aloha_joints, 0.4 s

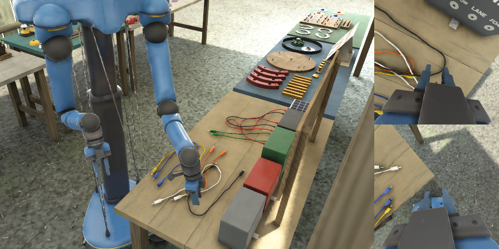R joints -8 -18 136 -3 -94 7, 393 -186 141, 40 0 -92, 0 -100 0, 30. L joints -13 33 61 -9 -89 59, 644 122 71, 12 14 -98, 72 -69 -1, 30. Torso joints 773. Base. Camera 1397 -403 1079, -70 43 -57, 50 86 4
[-0.223, 0.578, 1.072, -0.159, -1.561, 1.027, 0.32, -0.146, -0.309, 2.370, -0.060, -1.649, 0.129, 0.32, 0.773, 0.000, 0.000, 0.000]

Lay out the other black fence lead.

[-0.214, 0.565, 1.098, -0.149, -1.570, 1.017, 0.32, -0.169, -0.314, 2.379, -0.075, -1.652, 0.147, 0.32, 0.773, 0.016, -0.029, 0.000]
